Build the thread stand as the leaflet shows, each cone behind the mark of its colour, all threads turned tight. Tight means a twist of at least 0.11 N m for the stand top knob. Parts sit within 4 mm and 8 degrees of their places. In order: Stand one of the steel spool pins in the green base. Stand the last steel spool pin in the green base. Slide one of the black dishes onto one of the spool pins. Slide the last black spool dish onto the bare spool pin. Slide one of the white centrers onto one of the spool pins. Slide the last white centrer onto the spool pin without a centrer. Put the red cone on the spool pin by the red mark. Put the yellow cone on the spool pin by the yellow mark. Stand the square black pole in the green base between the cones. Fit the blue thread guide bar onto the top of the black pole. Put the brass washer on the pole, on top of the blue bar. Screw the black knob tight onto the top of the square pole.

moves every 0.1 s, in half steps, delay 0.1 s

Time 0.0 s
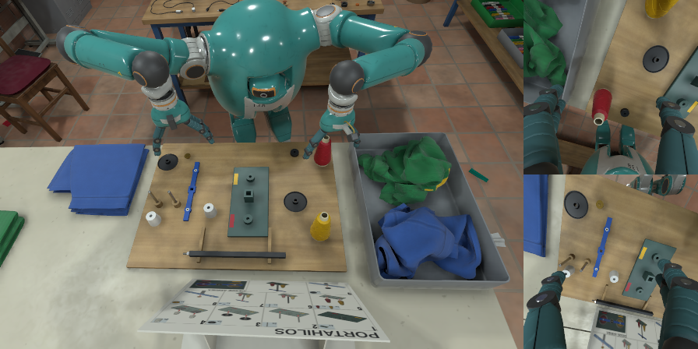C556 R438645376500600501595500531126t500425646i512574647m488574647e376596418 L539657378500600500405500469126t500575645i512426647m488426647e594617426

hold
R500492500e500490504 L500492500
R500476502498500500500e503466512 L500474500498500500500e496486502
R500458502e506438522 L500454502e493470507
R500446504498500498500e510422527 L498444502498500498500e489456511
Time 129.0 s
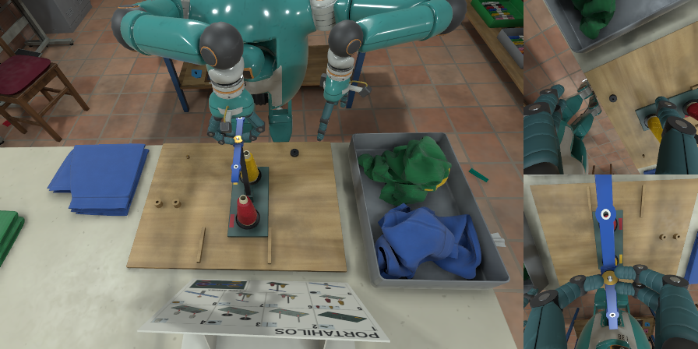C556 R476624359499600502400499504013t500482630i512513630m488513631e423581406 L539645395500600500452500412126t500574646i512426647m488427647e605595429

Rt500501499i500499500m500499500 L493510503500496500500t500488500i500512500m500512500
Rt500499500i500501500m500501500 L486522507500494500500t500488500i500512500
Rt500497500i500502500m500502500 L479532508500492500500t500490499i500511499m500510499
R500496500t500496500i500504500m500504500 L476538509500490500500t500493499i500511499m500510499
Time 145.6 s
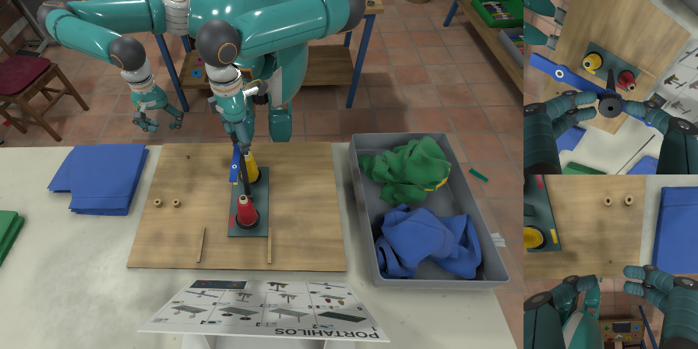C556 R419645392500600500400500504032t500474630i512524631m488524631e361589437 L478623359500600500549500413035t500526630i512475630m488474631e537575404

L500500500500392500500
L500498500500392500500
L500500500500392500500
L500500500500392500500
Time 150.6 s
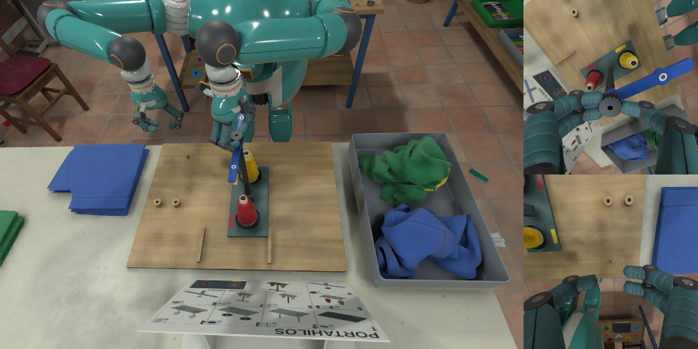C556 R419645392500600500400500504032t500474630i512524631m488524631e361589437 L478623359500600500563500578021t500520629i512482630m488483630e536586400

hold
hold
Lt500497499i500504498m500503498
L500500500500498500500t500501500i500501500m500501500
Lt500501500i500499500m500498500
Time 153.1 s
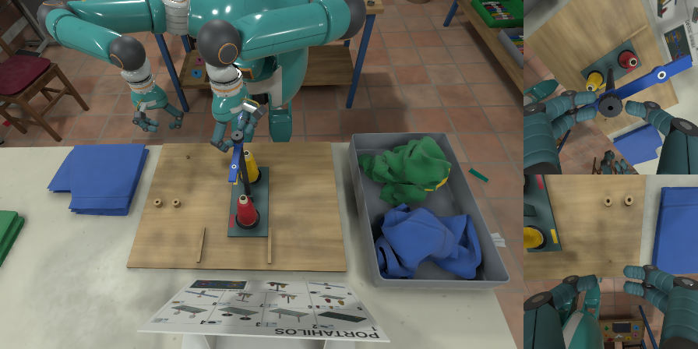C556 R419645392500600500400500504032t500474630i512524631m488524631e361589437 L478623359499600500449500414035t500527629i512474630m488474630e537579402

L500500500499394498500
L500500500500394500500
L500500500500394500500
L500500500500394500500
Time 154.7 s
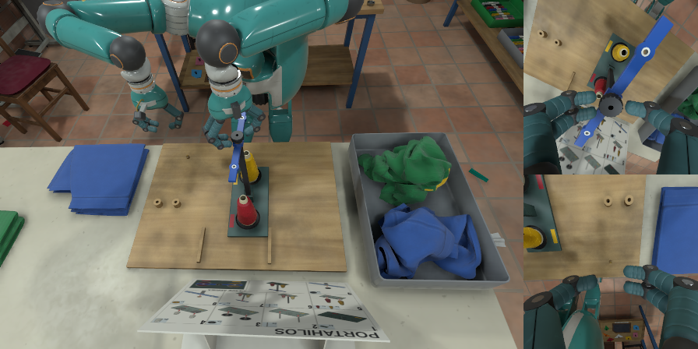C556 R419645392500600500400500504032t500474630i512524631m488524631e361589437 L478623359500600500591500542035t500527629i512474630m488474630e536571406

Lt500493500i500505500m500505500
Li500505500
Li500505500m500505500
Lt500501500i500505500m500505500
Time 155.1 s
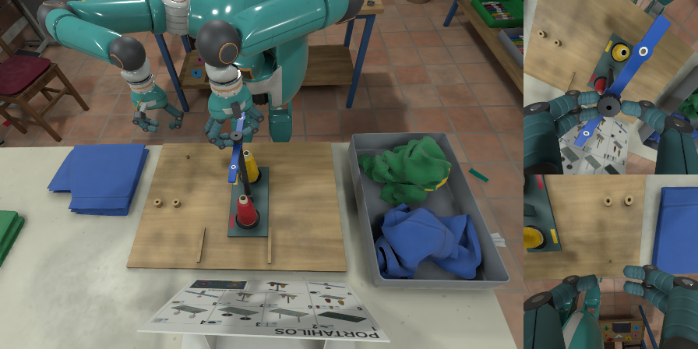C556 R419645392500600500400500504032t500474630i512524631m488524631e361589437 L478623359500600500591500542024t500521629i512479631m488479630e536571406

Li500502499m500501499
Lt500495497i500505498m500504498
Lt500488494i500508496m500508496
L500500500500506500500t500487493i500509495m500509496
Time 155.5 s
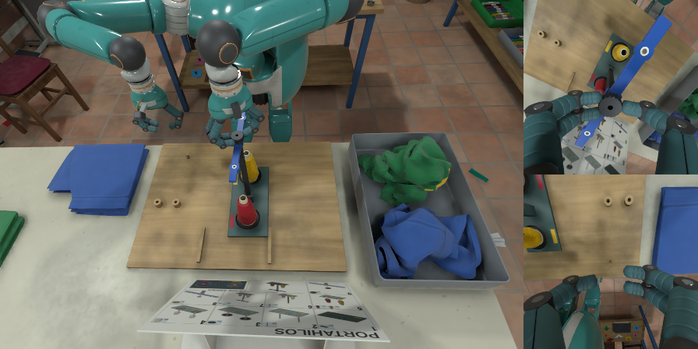C556 R419645392500600500400500504032t500474630i512524631m488524631e361589437 L478623359500600500591500542022t500521629i512481630m488481630e536571406

L500500500500544500500t500487494i500512495m500511496
L500500500500584500500i500511495
L500500500500602500500
L500500500500606500500t500489495m500510496
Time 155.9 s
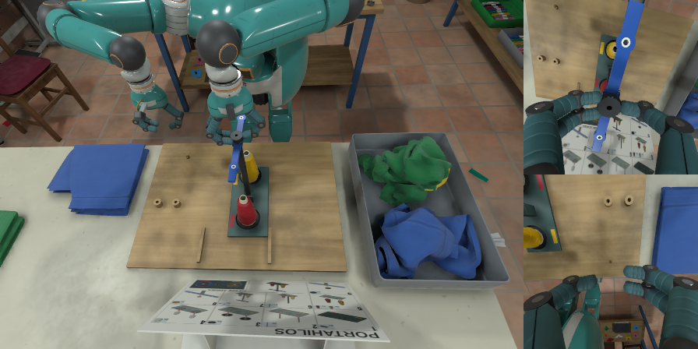C556 R419645392500600500400500504032t500474630i512524631m488524631e361589437 L478623359500600500600500502021t500519628i512482630m488482630e536573405

L500500500500606500500t500490495i500510496m500509496
L500500500500606500500t500491496i500509496
L500500500500606500500i500508496m500508496
L498500501500606500500t500492496
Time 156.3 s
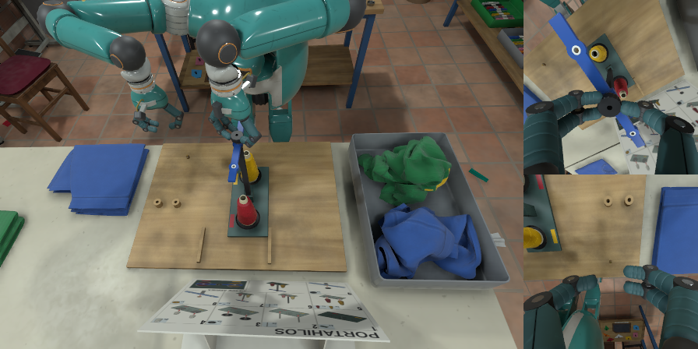C556 R419645392500600500400500504032t500474630i512524631m488524631e361589437 L478623359500600500572500430021t500520629i512482630m488482630e537575404

L498500501500606500500i500508497m500507497
L501500502502606499500t500493497i500507497
L501500502502606499500
L500500500500608500500e502504499
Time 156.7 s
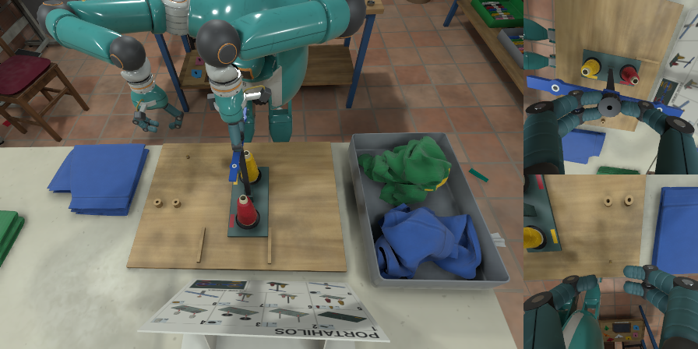C556 R419645392500600500400500504032t500474630i512524631m488524631e361589437 L478623359500600500501500400021t500520629i512482631m488482630e537578402

L500500500500608500500
L500500500500606500500
L500502500503606501500
L500502500502606499500
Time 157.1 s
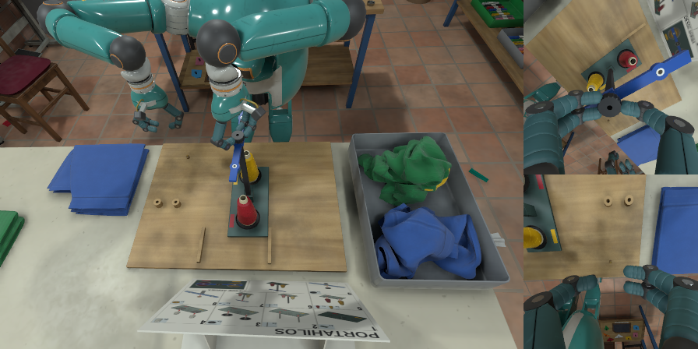C556 R419645392500600500400500504032t500474630i512524631m488524631e361589437 L478623359500600500429500429021t500520629i512482631m488482630e537579402

L500500500500606500500
L500500500500606500500
L502500499500606500500
L500502500500606500500
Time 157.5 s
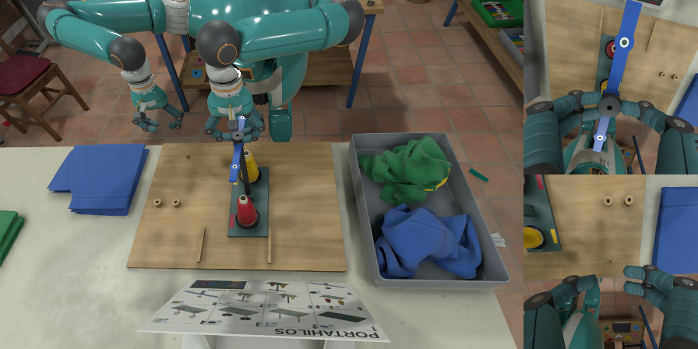C556 R419645392500600500400500504032t500474630i512524631m488524631e361589437 L478623359500600500400500500021t500520629i512482631m488482630e537581401

L500502500500606500500
L500500500502608499500
L500502500502608499500
L500502500500606500500
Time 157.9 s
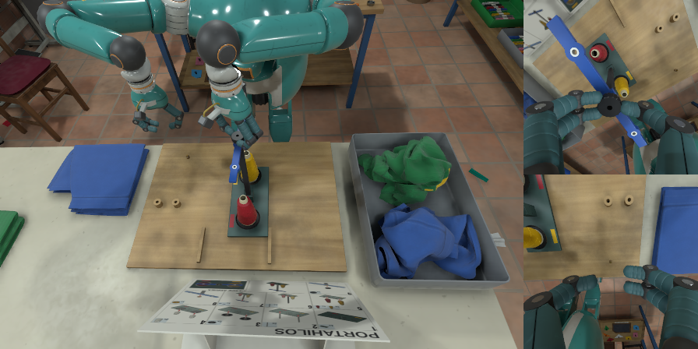C556 R419645392500600500400500504032t500474630i512524631m488524631e361589437 L478623359500600500430500571021t500520629i512482630m488482630e537583401

L500502500500606500500
L500502500500606500500
L500502500500606500500
L500502500502606499500
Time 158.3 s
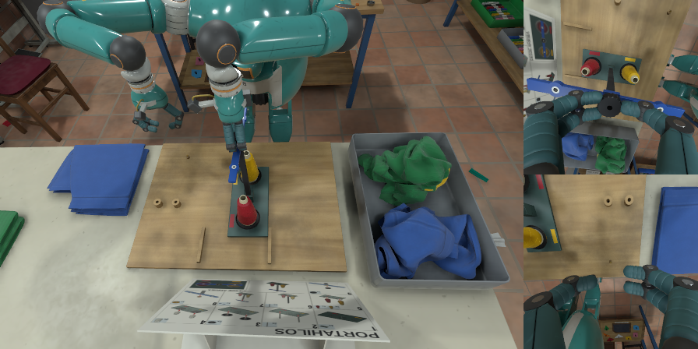C556 R419645392500600500400500504032t500474630i512524631m488524631e361589437 L478623359500600500501500600021t500520629i512482630m488482630e537585400

L499502498502606499500
L499502498501600502500
L500502500500564500500
hold
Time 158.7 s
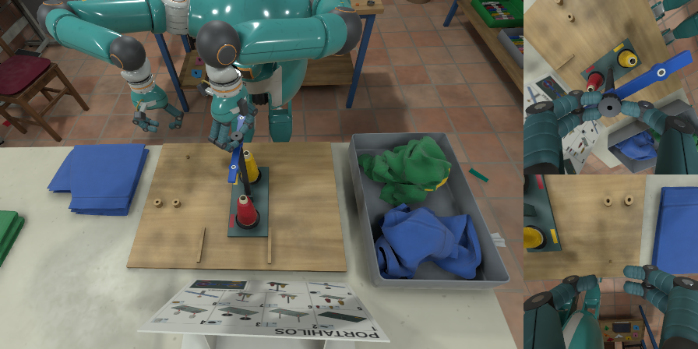C556 R419645392500600500400500504032t500474630i512524631m488524631e361589437 L478623359500600500568500573021t500520629i512482630m488482630e537586400

hold
hold
Lt500496499i500504499m500504499
L500500500500496500500t500499500i500501500m500501500
Lt500502500i500499500m500499500
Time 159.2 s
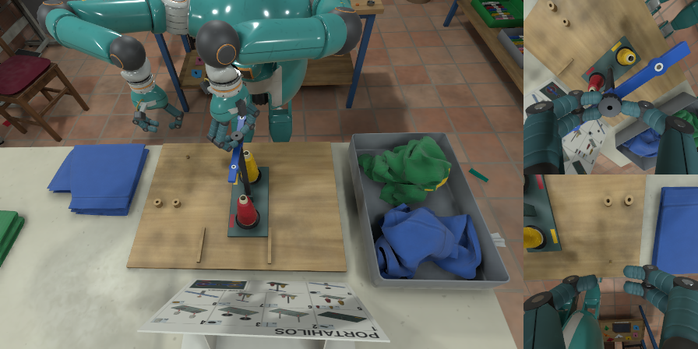C556 R419645392500600500400500504032t500474630i512524631m488524631e361589437 L478623359500600500571500571022t500520629i512482631m488482631e537586400

L500502500500490500500t500503500i500497500m500497500
L500502500500454500500t500504500i500496500m500496500
L500502500500414500500t500505500i500494500m500494500
L500500500500398500500
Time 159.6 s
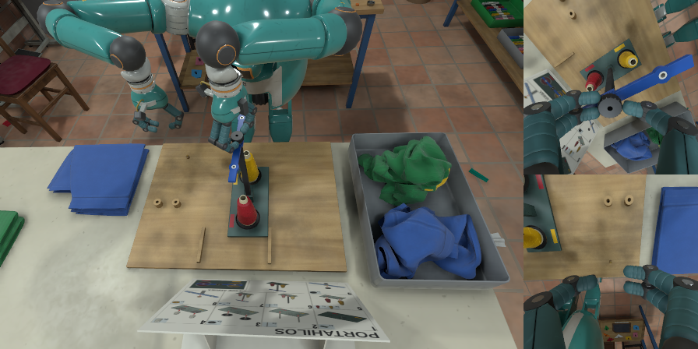C556 R419645392500600500400500504032t500474630i512524631m488524631e361589437 L478623359501600500552500585028t500524629i512478631m488479631e537586400

L500498500500396500500t500502500
L500498500498394501500
L500500500498394501500
L500500500500394500500
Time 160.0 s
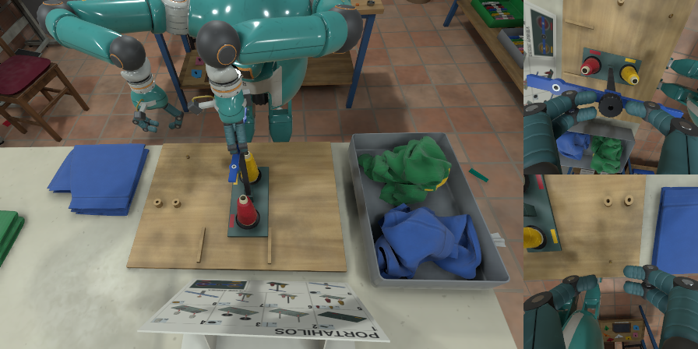C556 R419645392500600500400500504032t500474630i512524631m488524631e361589437 L478623359500600500467500595035t500527629i512475631m488475631e537585400

L500500500500394500500e500488504
L500500500500394500500
L500500500500394500500
L500502500500394500500
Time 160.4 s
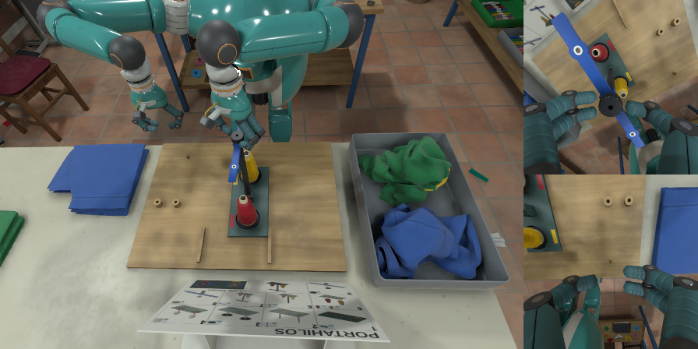C556 R419645392500600500400500504032t500474630i512524631m488524631e361589437 L478623359500600500410500543035t500527629i512475631m488475631e537583401

L499500498500394500500
L500500500500394500500
L500500500500394500500
L500498500499394498500
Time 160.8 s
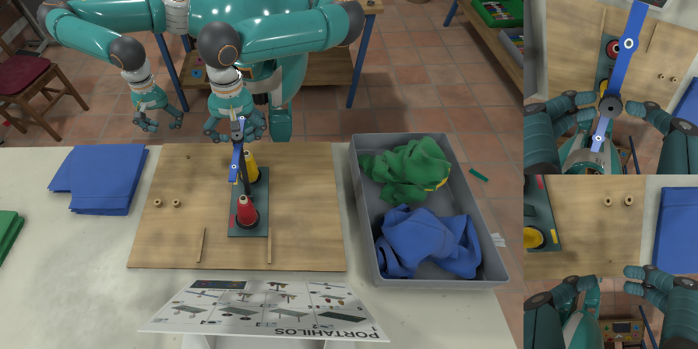C556 R419645392500600500400500504032t500474630i512524631m488524631e361589437 L478623359500600500403500476035t500527629i512475631m488475631e537582401

L500500500499394498500
L500500500500394500500
L502500499500394500500
L500500500500394500500
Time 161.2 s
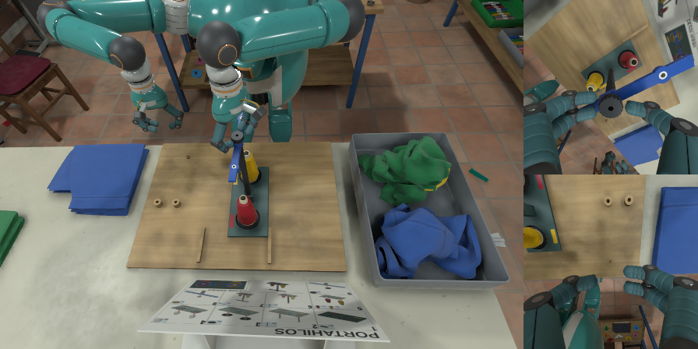C556 R419645392500600500400500504032t500474630i512524631m488524631e361589437 L478623359500600500449500414035t500527629i512475631m488475631e537580402

L500500500500394500500e501484506
L500500500500394500500
L500500500499394498500
L498500501499394498500
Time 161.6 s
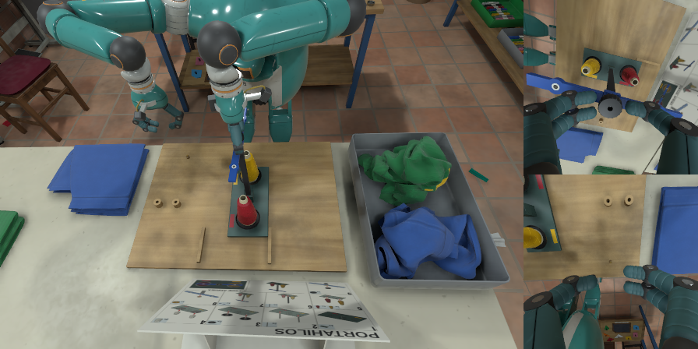C556 R419645392500600500400500504032t500474630i512524631m488524631e361589437 L478623359500600500525500403035t500527629i512475631m488475631e537577403

L500500500500394500500
L500500500498394501500
L500500500498394501500
L500500500500394500500
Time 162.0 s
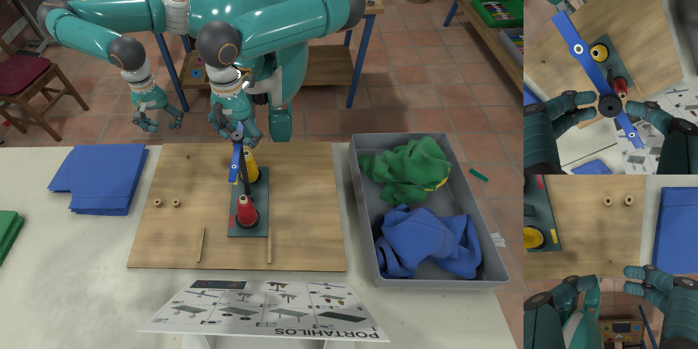C556 R419645392500600500400500504032t500474630i512524631m488524631e361589437 L478623359500600499586500449035t500527629i512475631m488475631e537575404

L500500500500394500500
L500500500500394500500
L500500500500402500500
L500500500500438500500
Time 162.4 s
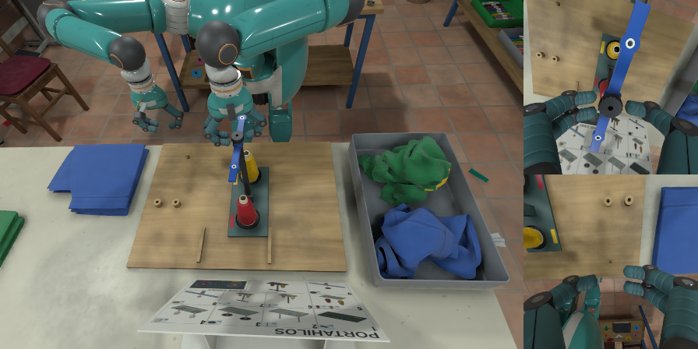C556 R419645392500600500400500504032t500474630i512524631m488524631e361589437 L478623359500600500597500525035t500527629i512475631m488475631e536572405

hold
L500500500500496500500
hold
hold
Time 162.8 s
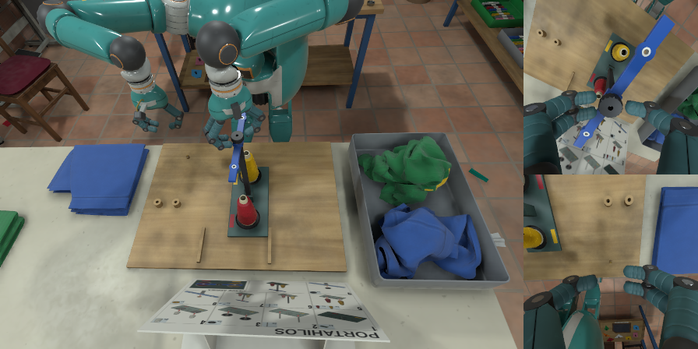C556 R419645392500600500400500504032t500474630i512524631m488524631e361589437 L478623359500600500590500543035t500527629i512475631m488475631e536572405

Lt500494500i500504500m500504500
Lt500493500i500505500m500505500
Li500505500m500505500
Li500505500m500505500
Lt500503500i500501500m500501500
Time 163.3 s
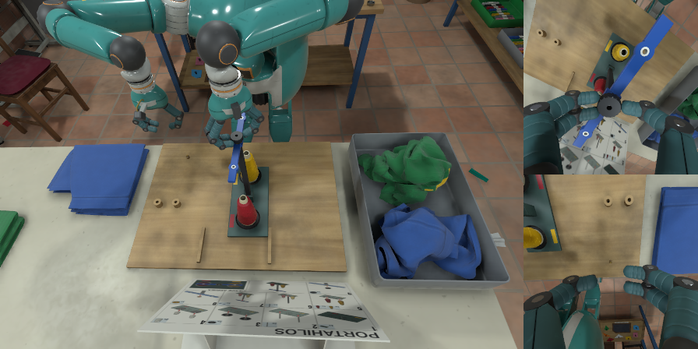C556 R419645392500600500400500504032t500474630i512524631m488524631e361589437 L478623359500600500591500542025t500521629i512479631m488479631e536572405

Lt500498498i500504498m500504498
Lt500491495i500508496m500507496
Lt500487493i500510495m500510495
L500498500500508500500
L500498500500544500500t500487494i500511495m500511496
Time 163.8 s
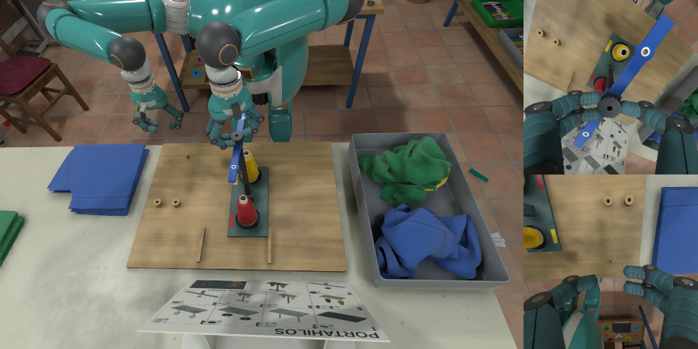C556 R419645392500600500400500504032t500474630i512524631m488524631e361589437 L478623359500600500591500542021t500520628i512481630m488482629e536572405

L500498500500584500500
L500498500500602500500i500511496
L500500500500606500500t500489495m500510496
L500500500500606500500t500490495i500510496
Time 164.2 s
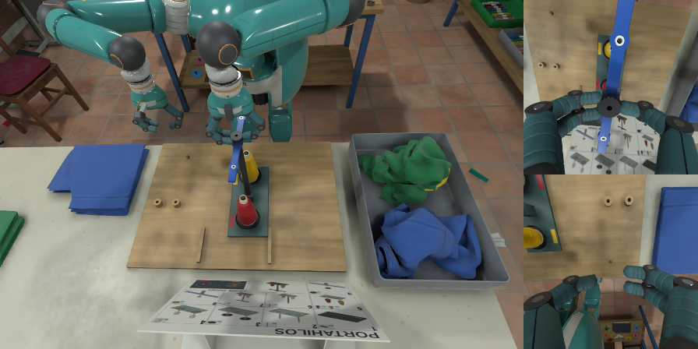C556 R419645392500600500400500504032t500474630i512524631m488524631e361589437 L478623359500600500600500492020t500519628i512481630m488482630e536573405

L500500500502606499500t500491495i500509496m500509496
L500500500502606499500t500491496i500508497m500508497
L500500500500606500500t500492496
L499500503500606500500m500507497
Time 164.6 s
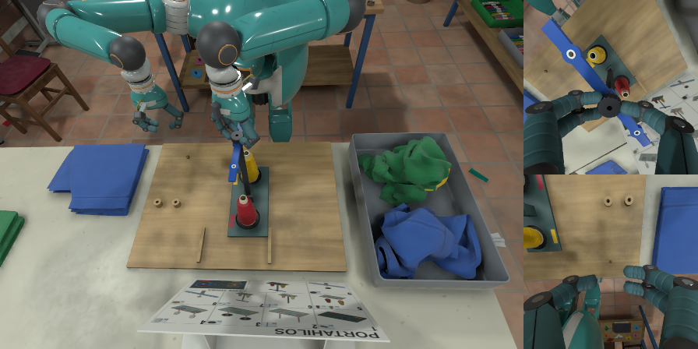C556 R419645392500600500400500504032t500474630i512524631m488524631e361589437 L478623359500600500565500424020t500520629i512481630m488482630e537576403

L501500502500606500500
L500500500500608500500t500493497i500507497
L500500500500608500500
L500502500500606500500
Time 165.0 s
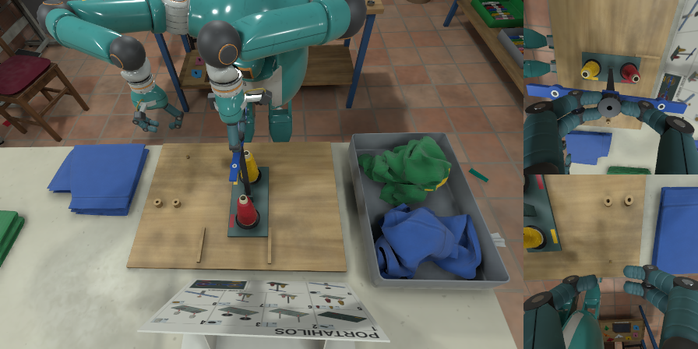C556 R419645392500600500400500504032t500474630i512524631m488524631e361589437 L478623359500600500481500402021t500520629i512481631m488482630e538579402

L500502500500606500500m500506497
L500500500502606499500
L500500500502606499500
L500502500500606500500
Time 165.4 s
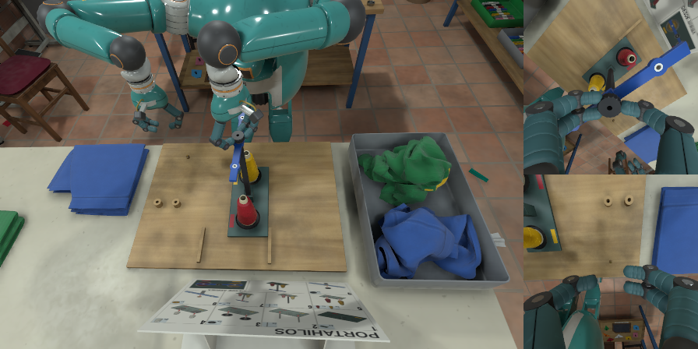C556 R419645392500600500400500504032t500474630i512524631m488524631e361589437 L478623359500600500423500436021t500520629i512481631m488482630e537581401

L500502500500606500500
L500500500500606500500
L500500500501606502500
L500502500500606500500
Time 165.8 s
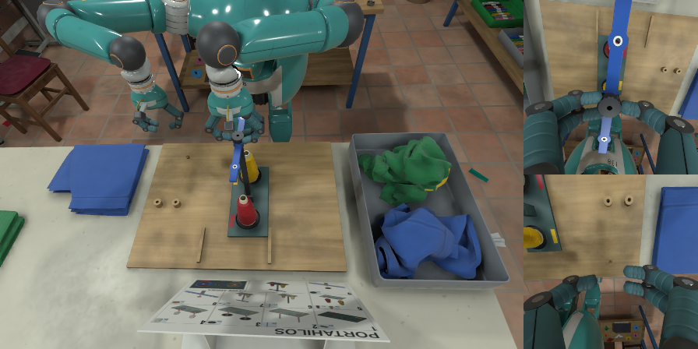C556 R419645392500600500400500504032t500474630i512524631m488524631e361589437 L478623359500600500400500510021t500520629i512481631m488482630e537583401

L502502499500608500500
L500500500500608500500
L500500500500606500500
L500502500500606500500
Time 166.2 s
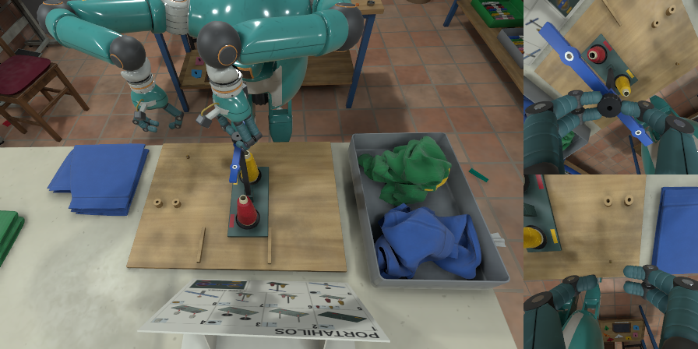C556 R419645392500600500400500504032t500474630i512524631m488524631e361589437 L478623359500600500445500584021t500520629i512481631m488482630e537585400

L500502500502606499500
L500502500502606499500
L499502498500606500500
L499502498500606500500
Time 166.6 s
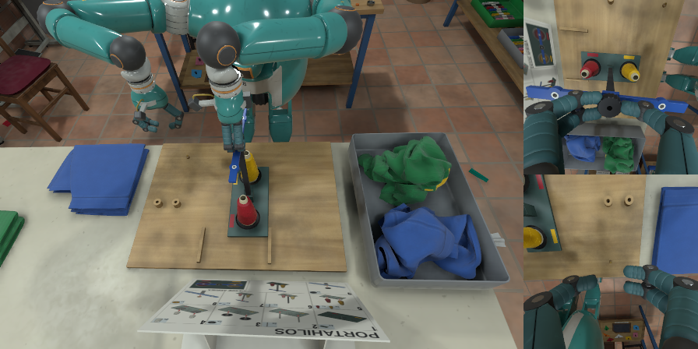C556 R419645392500600500400500504032t500474630i512524631m488524631e361589437 L478623359500600500511500599021t500520629i512481630m488482630e537586400

L500502500500600500500
L500500500500564500500
L500500500
hold
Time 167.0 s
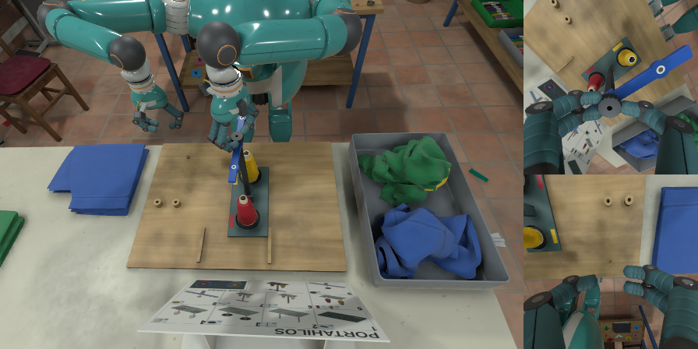C556 R419645392500600500400500504032t500474630i512524631m488524631e361589437 L478623359500600500571500571021t500520629i512481630m488482630e537587400

hold
Lt500496498i500504498m500504498
L500500500500498500500t500500499i500501500m500501500
Lt500501500i500499500m500499500
L500502500500490500500t500502500i500497500m500497500
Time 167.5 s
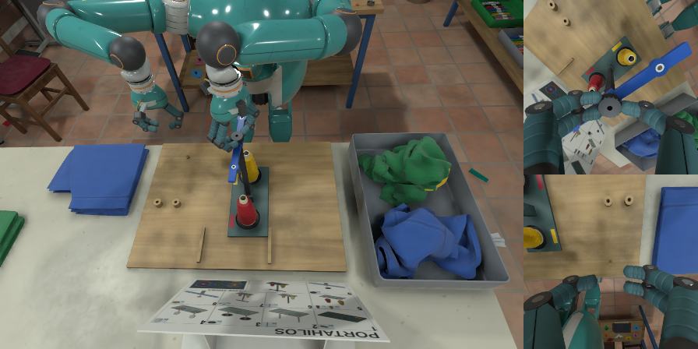C556 R419645392500600500400500504032t500474630i512524631m488524631e361589437 L478623359500600500570500571022t500521629i512481631m488482630e537587400

L500502500500452500500t500503501i500496500m500496500
L500500500500412500500t500506501i500494500m500494500
L500498500500394500500t500504500
L500500500500392500500t500502500i500497500
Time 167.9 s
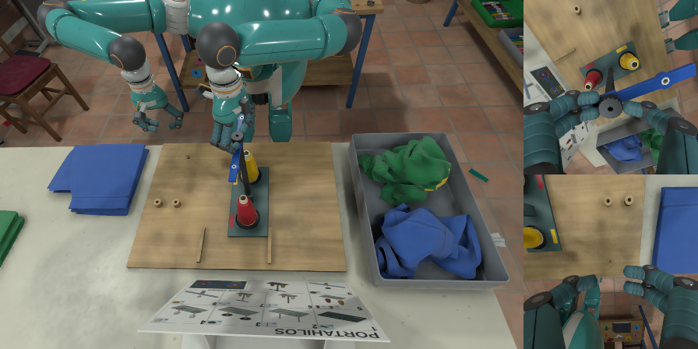C556 R419645392500600500400500504032t500474630i512524631m488524631e361589437 L478624359500600500542500591030t500524630i512477631m488478630e537586400

L500500500500392500500i500499500e502488504
L500500500500390500500
L500500500500390500500
L500500500498392501500
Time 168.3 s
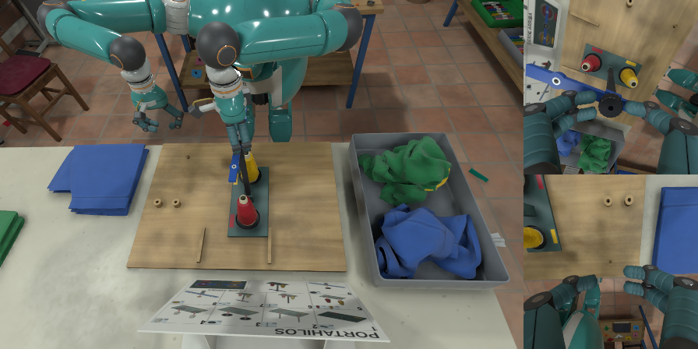C556 R419645392500600500400500504032t500474630i512524631m488524631e361589437 L478623359500600500463500593035t500527629i512474631m488475630e537584400

L500500500498390501500
L500500500500390500500
L500500500500390500500
L500500500500390500500
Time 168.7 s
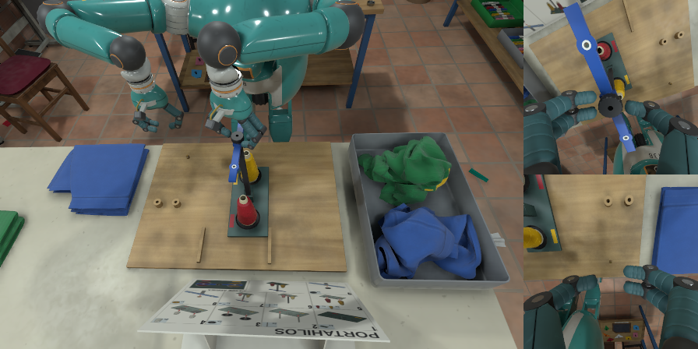C556 R419645392500600500400500504032t500474630i512524631m488524631e361589437 L478623359500600500407500537035t500527630i512474631m488475630e537583401

L500498500500390500500
L500498500500390500500
L502500499500392500500
L500502500500392500500
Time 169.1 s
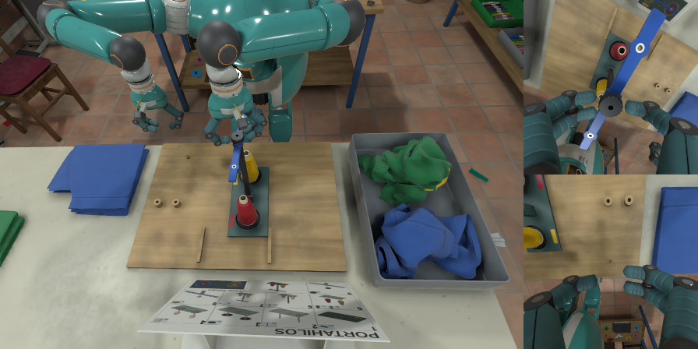C556 R419645392500600500400500504032t500474630i512524631m488524631e361589437 L478623359500600500409500458035t500527630i512474631m488475630e537581401

L500500500500390500500
L500500500500390500500
L500498500500390500500e496482506
L500500500499390498500
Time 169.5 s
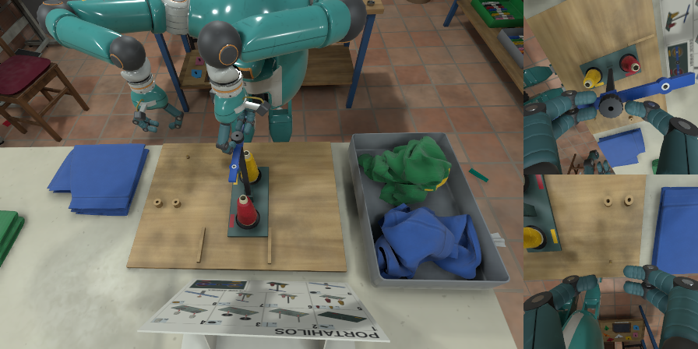C556 R419645392500600500400500504032t500474630i512524631m488524631e361589437 L478623359499600500468500405035t500527630i512474631m488475630e538580402

L500500500500390500500
L500502500500400500500
L500498500500436500500
L500500500500476500500
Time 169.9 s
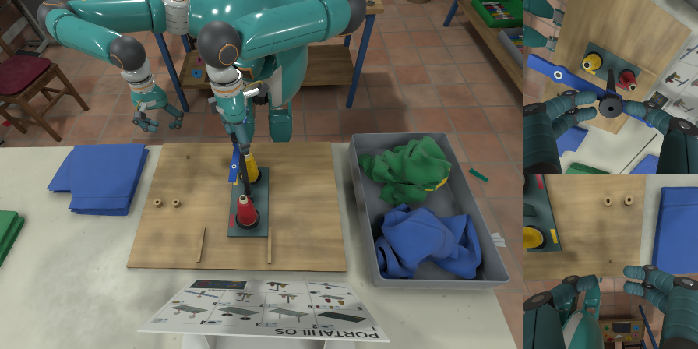C556 R419645392500600500400500504032t500474630i512524631m488524631e361589437 L478623359500600500545500411035t500527630i512474631m488475630e537577403

L500500500
hold
Lt500495500i500504500m500504500
Lt500494500i500505500m500505500
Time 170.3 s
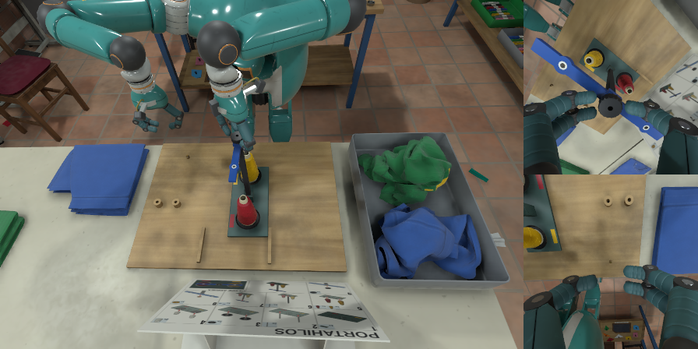C556 R419645392500600500400500504032t500474630i512524631m488524631e361589437 L478623359500600500554500416035t500526630i512474631m488475630e537576403

Li500505500
Li500505500m500505500
Lt500498500i500505500m500505500
Lt500500499i500502499m500501499
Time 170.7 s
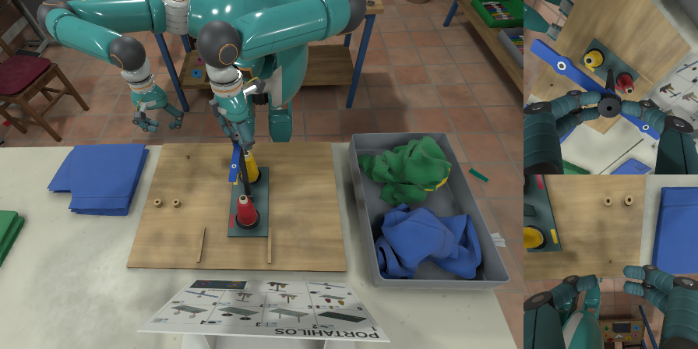C556 R419645392500600500400500504032t500474630i512524631m488524631e361589437 L478623359500600500554500416023t500521630i512481631m488481631e537576403

Lt500496497i500503498m500503498
Lt500492494i500506496m500506496
L500500500500508500500t500492495m500507497
L500498500500546500500t500491496i500508497m500509497
L500498500500586500500
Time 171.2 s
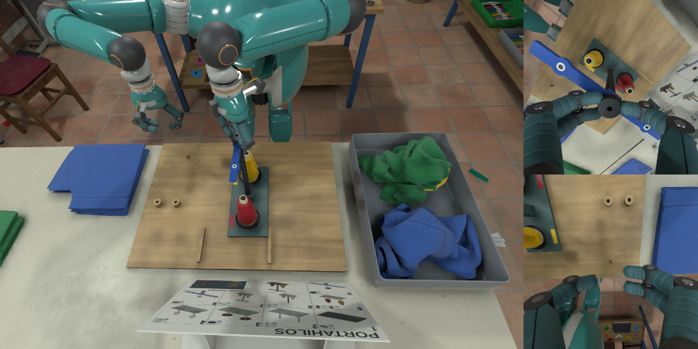C556 R419645392500600500400500504032t500474630i512524631m488524631e361589437 L478623359500600500552500415021t500520628i512482629m488481629e537576403

L500498500500604500500
L500500500500610500500
L500500500500610500500t500491496
L498500501500610500500
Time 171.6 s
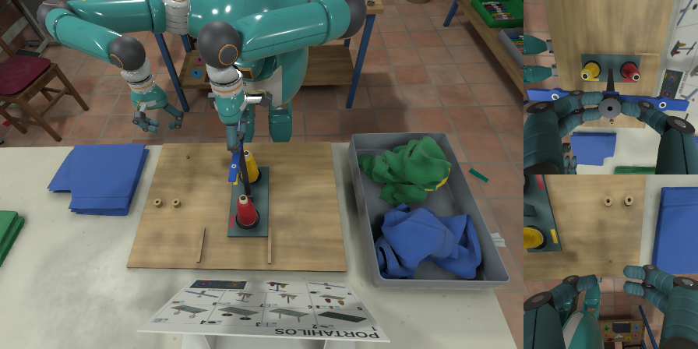C556 R419645392500600500400500504032t500474630i512524631m488524631e361589437 L478623359500600500484500401020t500520628i512483630m488482630e538579402

L500500500500610500500
L500500500500610500500
L500498500500610500500t500492497m500507497
L500498500502610499500i500506497
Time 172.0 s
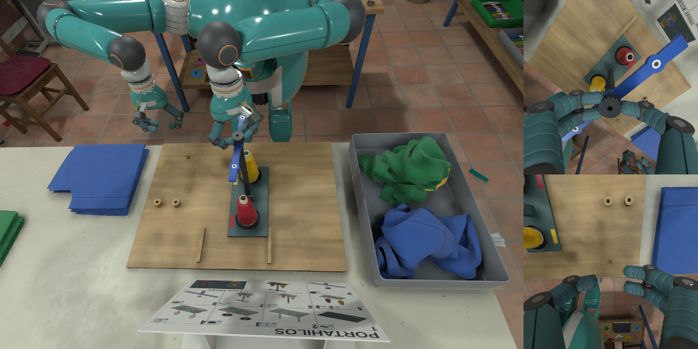C556 R419645392500600500400500504032t500474630i512524631m488524631e361589437 L478623359500600500417499444020t500520628i512483630m488482630e538581401

L500500500500610500500t500493497
L500500500500612500500
L501498502500610500500i500506498
L500500500500610500500
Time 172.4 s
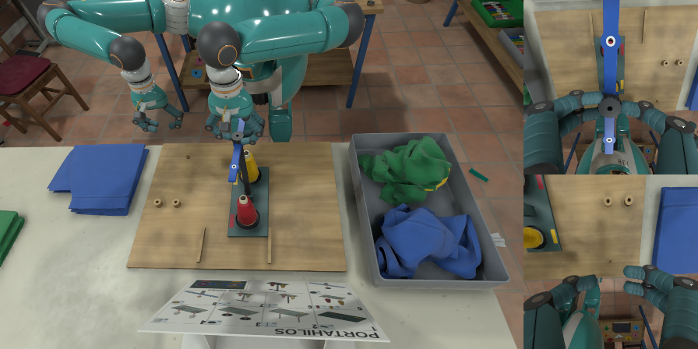C556 R419645392500600500400500504032t500474630i512524631m488524631e361589437 L478623359500600500403500523020t500520629i512483630m488482630e537583401

L500500500500610500500
L500500500502612499500
L500500500500610500500
L500498500500610500500
